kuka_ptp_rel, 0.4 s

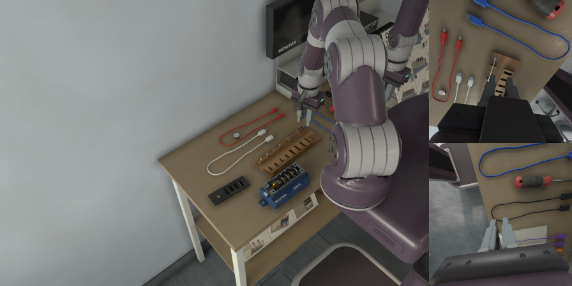R joints 28 20 49 107 1 5 61, 298 -318 123, -1 1 -100, 100 0 -1, 12. L joints -36 52 24 77 0 27 -41, 417 -73 93, 0 0 -100, -98 -20 0, 24. Torso joints 816. Base. Camera -156 618 940, 60 -34 -73, -59 -80 -11

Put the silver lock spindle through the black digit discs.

R: PTP_REL {A1 -0.03, A2 -0.03, A3 0.01, A4 0.05, A5 -0.05, A6 -0.04, A7 0.08}
L: PTP_REL {A1 -1.31, A2 8.66, A3 -4.49, A4 -10.13, A5 0.24, A6 6.03, A7 -5.64}
